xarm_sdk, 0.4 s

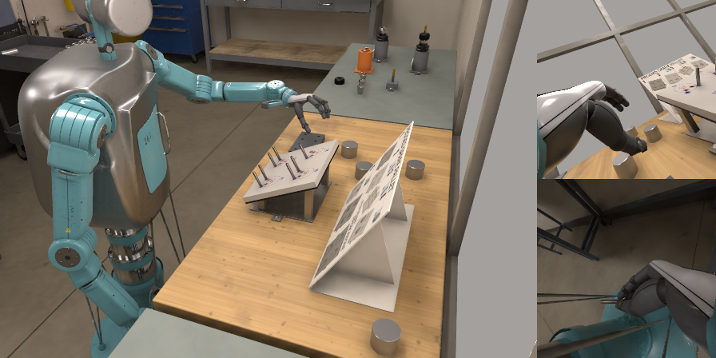R 143 -119 553, -26 91 -34, 77 -1 -63, 3, tips 16 38 124, 21 53 125, 4 58 125. L 609 262 995, 44 -64 -63, -58 34 -74, 72, tips 15 -3 124, 21 -90 126, 4 -90 125. Base. Camera 493 -1077 1620, -3 84 -53, 100 2 -3
right.set_servo_cartesian([142.6, -119.3, 553.1, -117.9, -44.3, 36.2])
right.set_gripper_position(24)
right.move_thumb(15.7, 37.8, 124.1)
right.move_index(21.3, 52.6, 125.1)
right.move_middle(4.1, 58.3, 124.9)
left.set_servo_cartesian([608.8, 261.7, 995.5, -130.2, -13.0, -135.2])
left.set_gripper_position(641)
left.move_thumb(15.2, -3.0, 124.3)
left.move_index(21.3, -90.2, 125.7)
left.move_middle(3.9, -90.5, 125.1)
base.move(0.0, 0.0, 0.0)

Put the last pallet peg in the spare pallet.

right.set_servo_cartesian([142.5, -119.6, 558.7, -117.9, -44.2, 36.2])
right.set_gripper_position(0)
right.move_thumb(15.7, 42.3, 123.0)
right.move_index(21.3, 50.7, 124.1)
right.move_middle(4.1, 56.8, 124.3)
left.set_servo_cartesian([608.6, 261.8, 995.5, -130.1, -13.0, -135.2])
left.move_index(21.3, -90.4, 125.6)
left.move_middle(3.9, -90.7, 125.1)
